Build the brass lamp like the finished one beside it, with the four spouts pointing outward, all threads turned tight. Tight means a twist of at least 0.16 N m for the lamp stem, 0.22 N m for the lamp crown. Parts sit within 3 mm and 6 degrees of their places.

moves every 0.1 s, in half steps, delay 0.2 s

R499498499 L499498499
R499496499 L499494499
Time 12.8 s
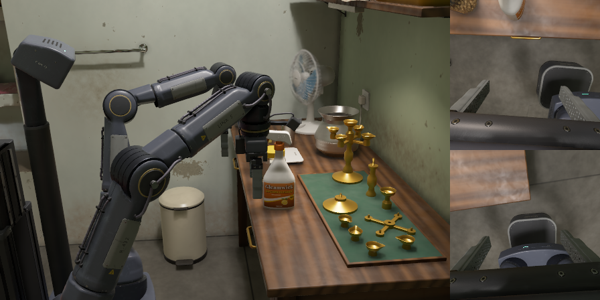C519 R508608509500600500501500400110e450580467 L489618603500600500501500400110e417575579

R497488497e500488500 L497486497e500488500
R497476497e499474499 L497476497e500474500
R497464497e499462499 L497464497e500464500
R499456499e501462501 L499456499e501460501
R499448499e506464506 L499448499e503460500
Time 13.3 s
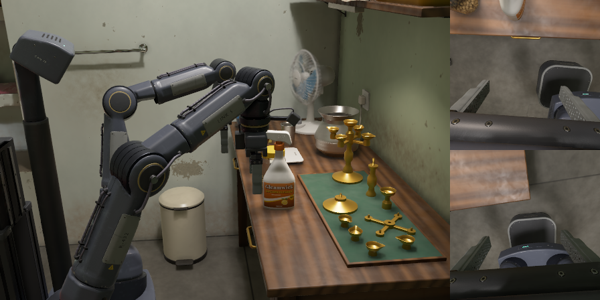C519 R508603509500600500501500400110e450576467 L489613603500600500501500400110e417570579

R499450499e506464506 L499448499e503460500
R497454497e501460501 L497454497e503458500
R497458497e501458499 L499458499e500458500
R499460499e501460499 L499458499e500460500
R500458497e501460501 L499456499e500460500
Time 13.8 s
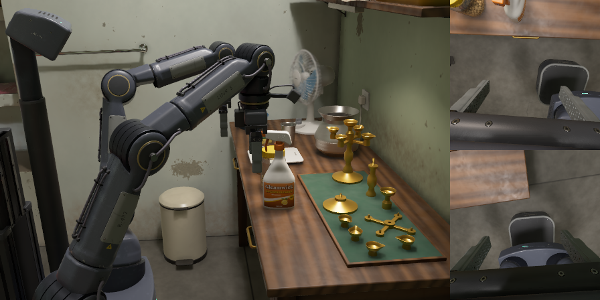C519 R508590509500600500501500400110e451565468 L489600603500600500501500400110e417559579

R497456497e501460501 L497456497e500458500
R497460497e500460500 L497460497e500460500
R497458497e500458500 L497458497e500460500
R499458499e500460500 L499458499e500460500
R499458499e500458500 L499458499e501458499
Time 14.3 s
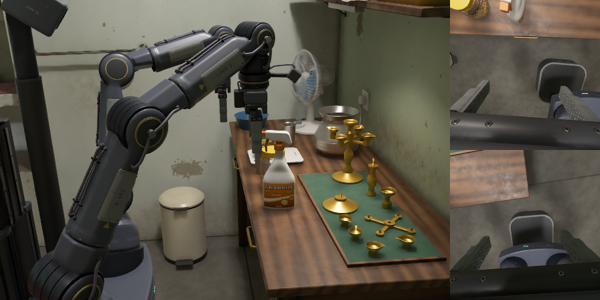C519 R508579509500600500501500400110e451553468 L489589603500600500501500400110e417548579

R497460497e500460500 L499458499e501460499
R497458497e500462500 L499456496e501462501
R497458497e500460500 L497458497e500460500
R499460499e500460500 L497460500e500458500
R499462499e499458499 L497460497e500460500
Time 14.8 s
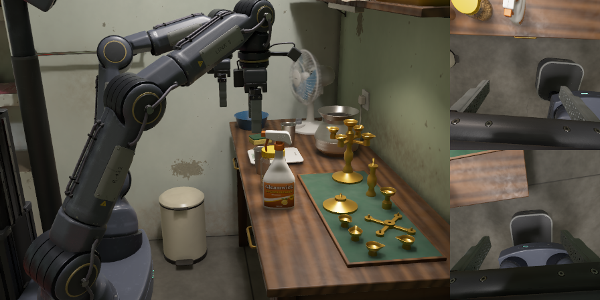C519 R508568509500600500501500400110e450542468 L489577603500600500501500400110e417536579

R497466497e497456494 L497466497e499458501
R497476497e497464494 L499476496e499468499
R497490497e499484499 L497488497e500486500
L499496499
hold
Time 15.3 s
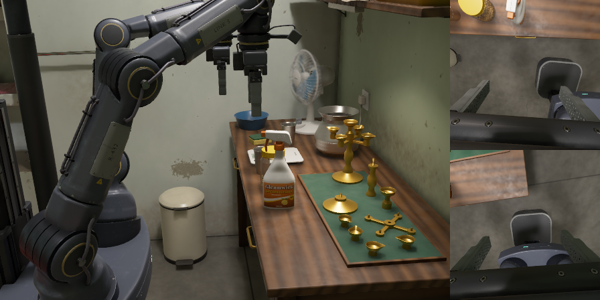C519 R508561509500600500501500400110e450533467 L489570603500600500501500400110e417527579

hold
hold
B501501501
B504505503
R499498499 B508512507
B513519511
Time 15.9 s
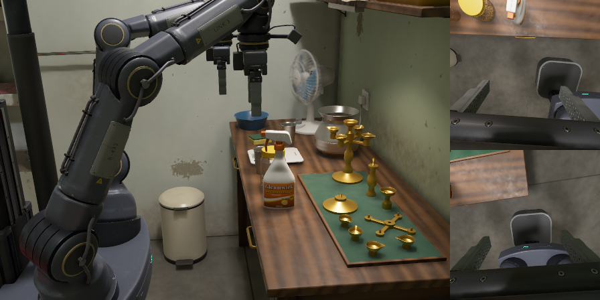C519 R508561510500600500501500400110e451533468 L489570604500600500501500400110e417527580

B518526515
B523533519
B527538522
B530543525
B533548528
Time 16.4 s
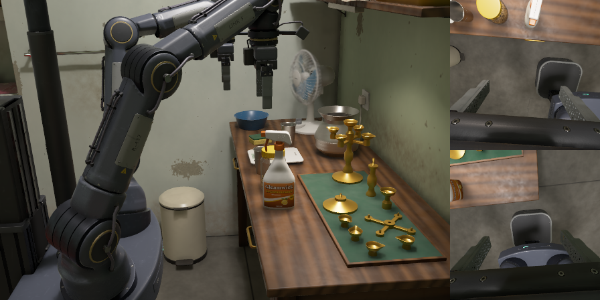C519 R517561530500600500507500400110e463533487 L493570622500600500507500400110e422527596

B535552530
B537554531
B538556533
B538556533
B538557532
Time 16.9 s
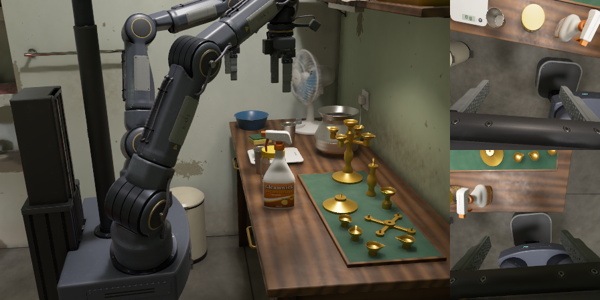C519 R531561572500600500518500402110e482533525 L496570661500600500518500402110e429527628

B538556532
B537553531
B536552530
B532548528
B529543525
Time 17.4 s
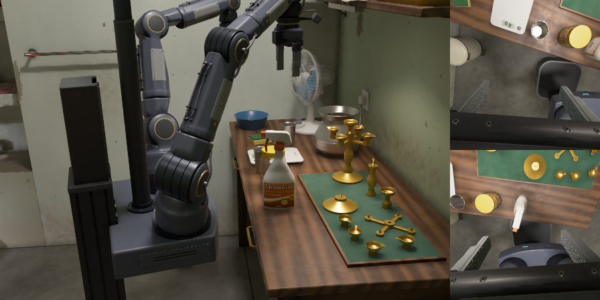C519 R540561619500600500530500405110e497533566 L495570704500600500530500405110e432527662

B526538522
R500498494 B523532519
B519527516
B513519511
B508512507
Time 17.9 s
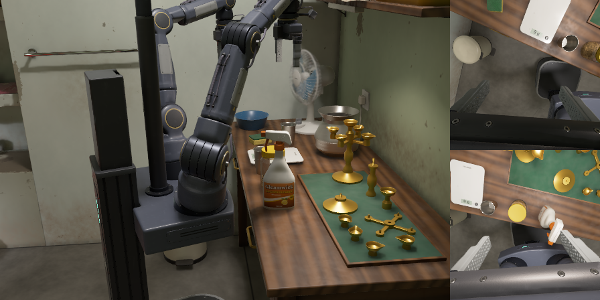C519 R543560653500600500538500408110e505533594 L491570733500600500538500408110e432527684

B504505503
hold
hold
hold
hold
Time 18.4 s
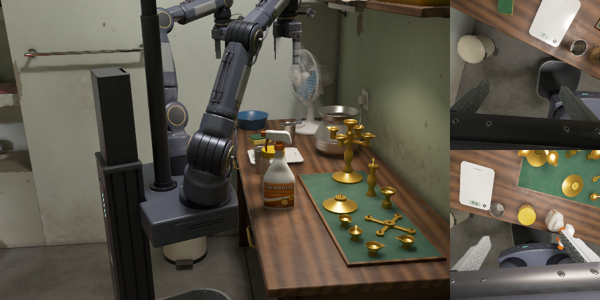C519 R543560660500600500540500408110e506533598 L490570739500600500540500408110e432527688

R516524482500488500460
R534552463500474500460
R548570449501464501460
R555582445500458500460
R558588442501456499470
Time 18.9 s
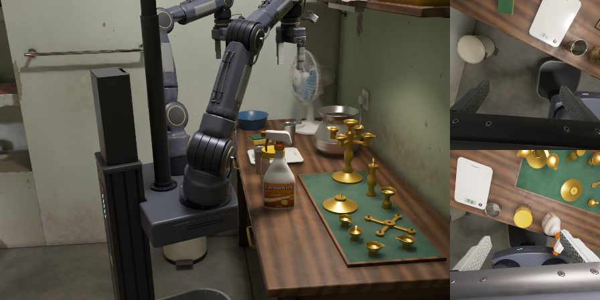C519 R548568655500600500551500414093e508530591 L490570739500600500540500408110e432527688

R558590442501454499500
R560588441500454500500
R561588442500454500500
R569586445500456500500
R574582452500456500500
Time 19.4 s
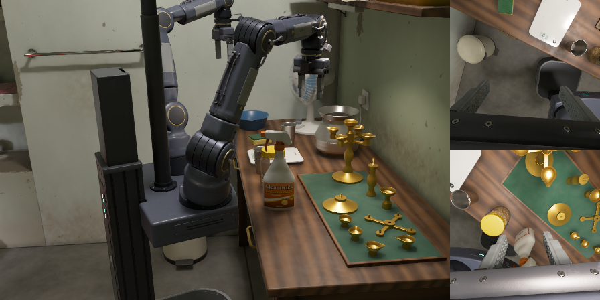C519 R565593640500600500583500444056e515531580 L490570739500600500540500408110e432527688

R585578461501454499500
R593570469501454499500
R603562476500454500500
R606558485500454500500
R602556489500456497500
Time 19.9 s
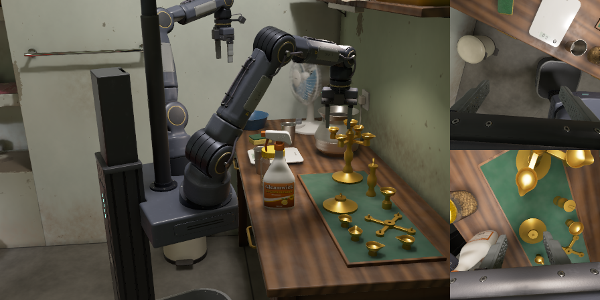C519 R589615629499600500599501483056e532542581 L490570739500600500540500408110e432527688

R589554493500460497500
R564552496501472499500
R537548497501486499500
R516528499 L497498497
R503506500
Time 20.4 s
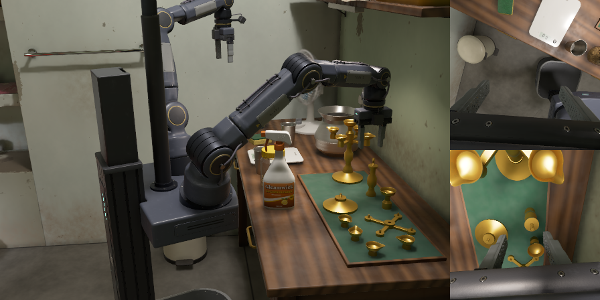C519 R612631627499600500598501517056e547560586 L490570739500600500540500408110e432527688

hold
hold
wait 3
R497496497
hold
hold
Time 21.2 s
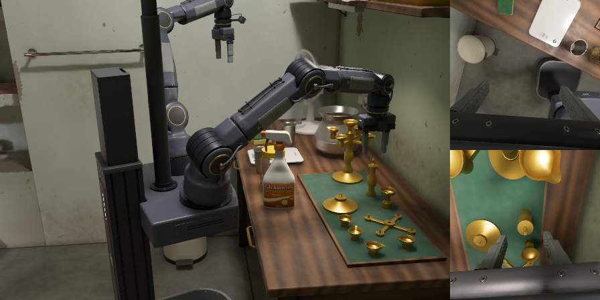C519 R613633627500600500598500518056e547560586 L490570739500600500540500408110e432527688

hold
R499532499500498500500
R500566500
R500582500
R499582499
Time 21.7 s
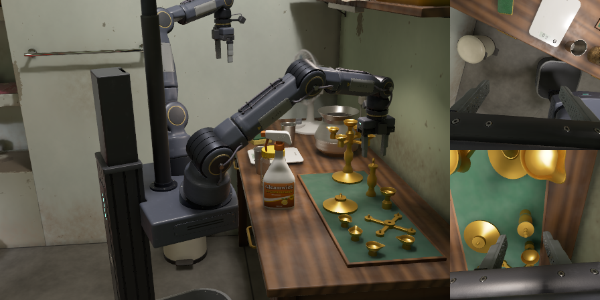C519 R613640627500600500598500519056e548562587 L490570739500600500540500408110e432527688

R499568499
R499550499
R499526499
hold
hold
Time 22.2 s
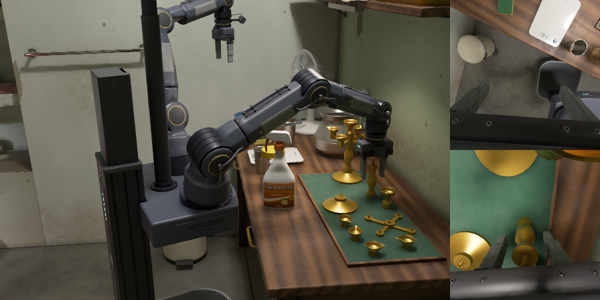C519 R613657627500600500598500519056e552568588 L490570739500600500540500408110e432527688

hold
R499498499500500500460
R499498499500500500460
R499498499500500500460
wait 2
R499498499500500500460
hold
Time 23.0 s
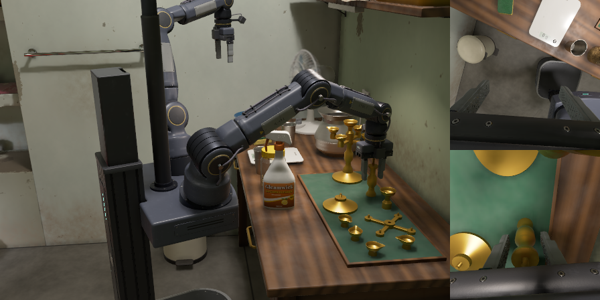C519 R613657627500600500598500519034e552568588 L490570739500600500540500408110e432527688

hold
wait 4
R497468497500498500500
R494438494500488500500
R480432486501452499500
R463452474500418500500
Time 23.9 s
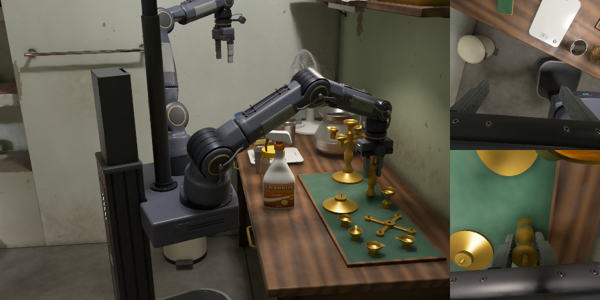C519 R613650627500600500597500523032e550565587 L490570739500600500540500408110e432527688

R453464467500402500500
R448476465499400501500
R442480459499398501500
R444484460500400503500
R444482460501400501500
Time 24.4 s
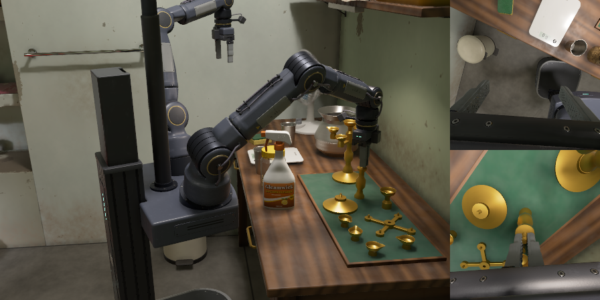C519 R600641618500600500544500590007e544552573 L490570739500600500540500408110e432527688

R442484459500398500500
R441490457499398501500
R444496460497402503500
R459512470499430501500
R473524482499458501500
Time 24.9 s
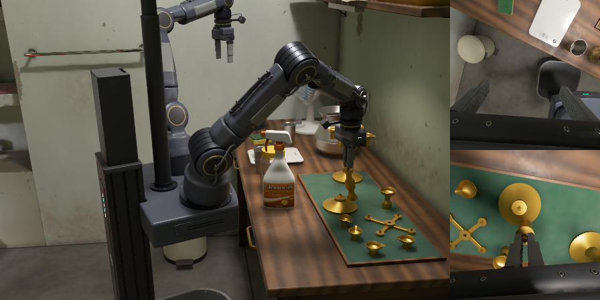C519 R585638608500600501452500588007e536545557 L490570739500600500540500408110e432527688

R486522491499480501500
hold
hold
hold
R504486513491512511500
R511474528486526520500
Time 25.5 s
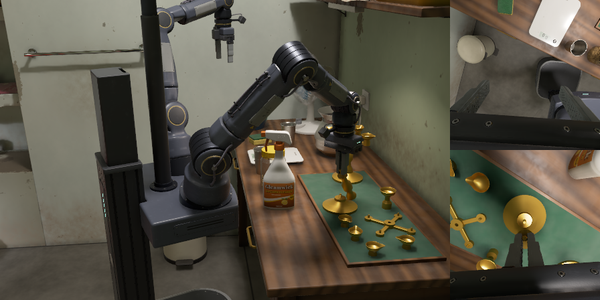C519 R582642606501600500435500576007e536545555 L490570739500600500540500408110e432527688

R521470544484542527500
R524476547486556528500
R528486545489568531500
R531492540493578533500
R532500530499582530500
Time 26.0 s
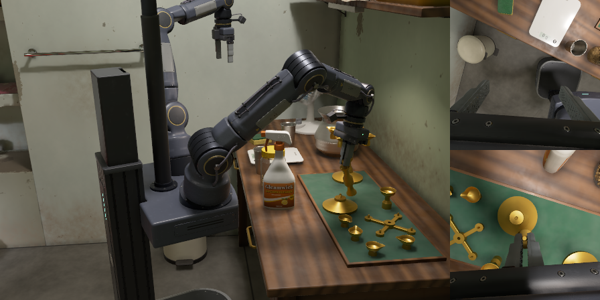C519 R587637615476597492468500595007e548557571 L490570739500600500540500408110e432527688

R531504520501580524500
R524510510503574520500
R516514507504562513500
R508510503503536506500
hold
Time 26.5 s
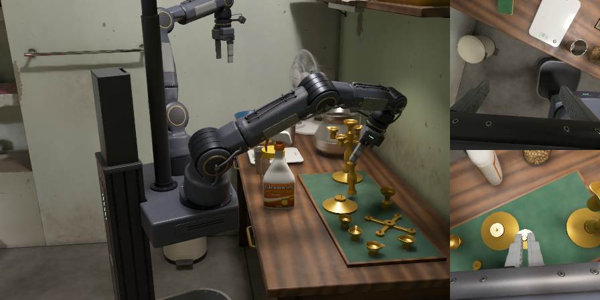C519 R595639622455587519539500592007e555569571 L490570739500600500540500408110e432527688

hold
hold
R499508499
R499516499
R497512497
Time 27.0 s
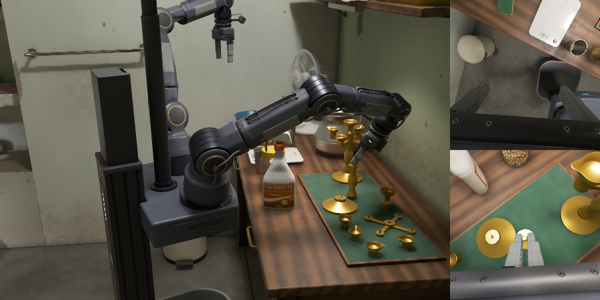C519 R596640622456586524549500587007e555570570 L490570739500600500540500408110e432527688

hold
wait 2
R497498500500500500540
R497498500500500500540
R499498499500500500540
R499498499500500500540
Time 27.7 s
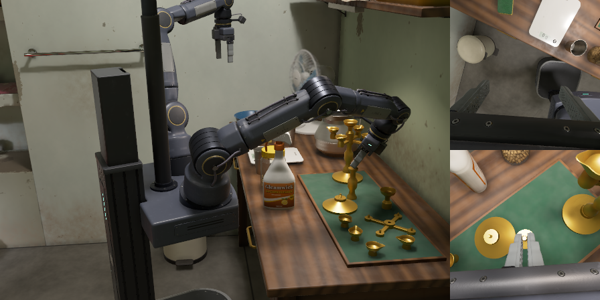C519 R595642622456586524549500587007e556570570 L490570739500600500540500408110e432527688

R499500499501500501540
R499500499501500501531
hold
hold
hold
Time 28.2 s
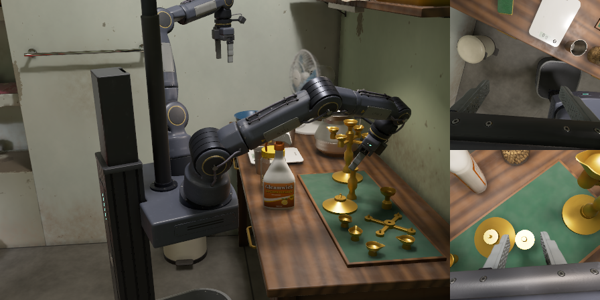C519 R595643622455586525549500587056e556571570 L490570739500600500540500408110e432527688

hold
R494512500492494483500
R492526500485488467500
R493528501483486463500
R499530499482486462500
R503530497485486462500
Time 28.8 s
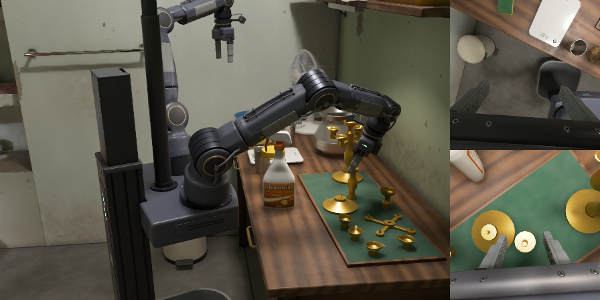C519 R594647622471595514542500591056e552563571 L489570739500600500540500408110e432527688

R504530496486488463500
R504530496489492472500
R501526499493494482500
R500516497497496492500e494496514
hold
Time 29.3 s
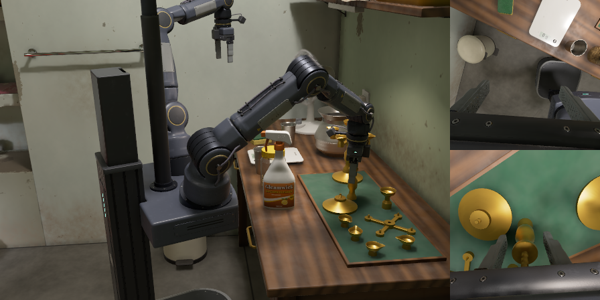C519 R596656622499600500533500594056e547556576 L490570739500600500540500408110e432527688

hold
R499498499500500500460
R499498499500500500460
R499498499500500500460
R499498499500500500460
R500498500500500500463
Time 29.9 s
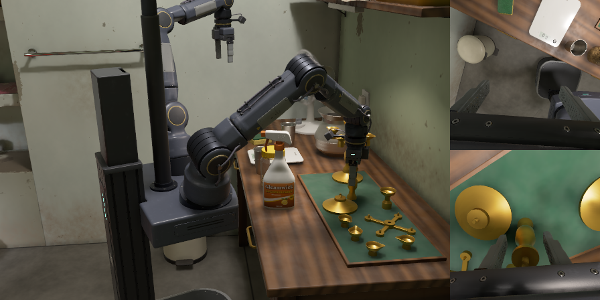C519 R596656622500600500532500595044e546556577 L490570739500600500540500408110e432527688

hold
hold
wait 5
R499474499
R497448497501496499500
R486434486501466499500
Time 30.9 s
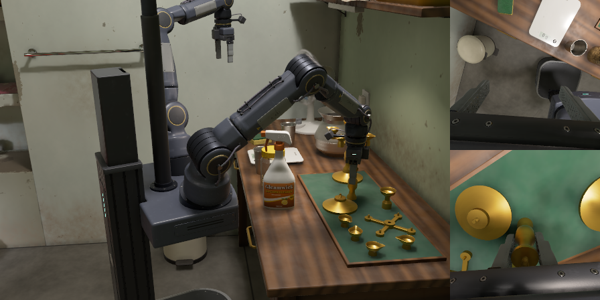C519 R596656622499600500532501595032e546555577 L490570739500600500540500408110e432528688

R475434472500434500500
R466450458500420500500
R461464449500416500500
R455474443500414500500
R455482446500420500500
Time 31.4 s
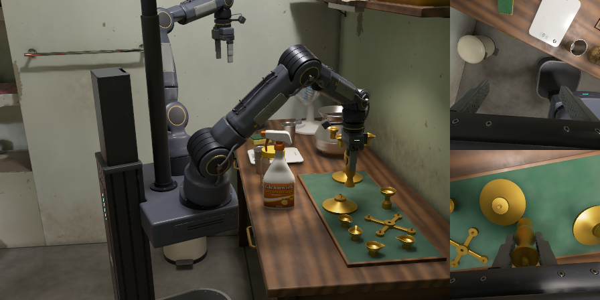C519 R590641615500600500483500599032e539546564 L490570739500600500540500408110e432527688

R468502462499444501500
R483520480499472501500
R494518492501490501500
R499504499
R499498499500500500500
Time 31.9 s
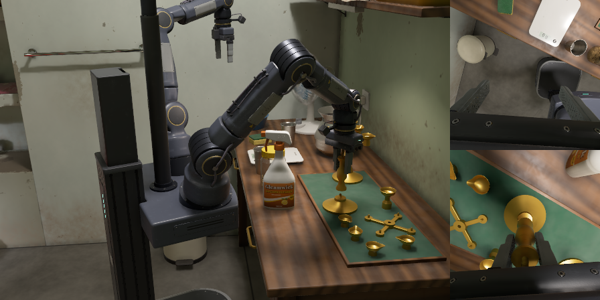C519 R582642605500600500437500577032e535544556 L490570739500600500540500408110e432528688

R497496500
hold
R499500499
R499506499
R499510499
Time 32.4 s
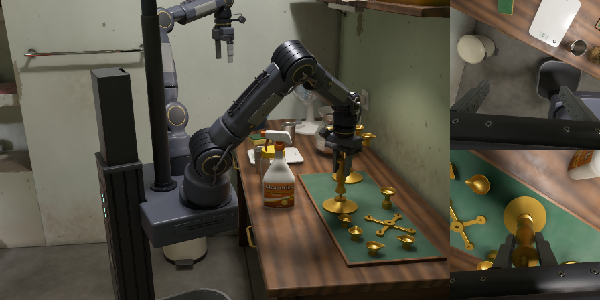C519 R582642605500600500436500577032e535544556 L490570739500600500540500408110e432527688

R499510499
R499512499
R499514499
R499508499
hold
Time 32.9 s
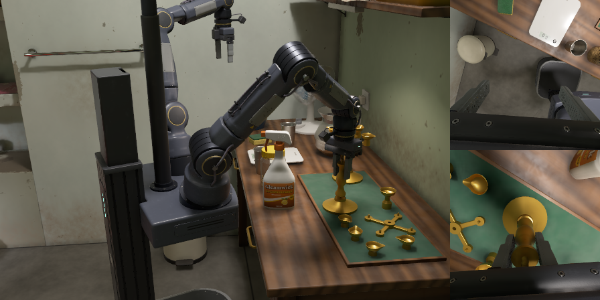C519 R582646605500600500436500577032e537545556 L490570739500600500540500408110e432527688

hold
R499502499500548500500
R499502499500596500500
R499502499500612500500
R499502499500614500500
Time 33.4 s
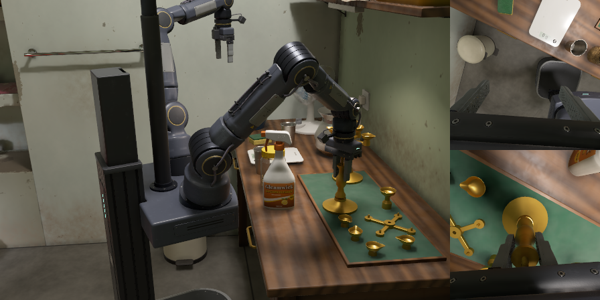C519 R582646605500600500457500590032e536544558 L490570739500600500540500408110e432527688

R499502499500616500500
R499502499500616500500
R499502499500614500500
R499502499500614500500
R499502499500616500500
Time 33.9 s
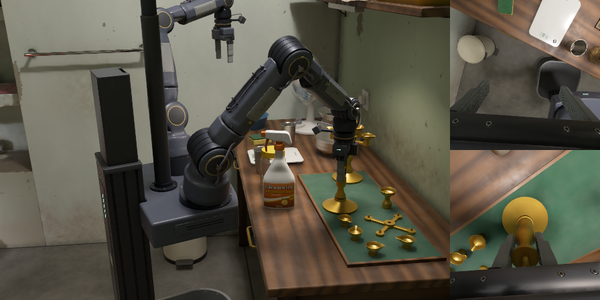C519 R582646605500600500559500581032e533541565 L490570739500600500540500408110e432528688

R499502499500614500500
R499502499500618500500
R499502499500616500500
R499502499500616500500
R499502499500616500500
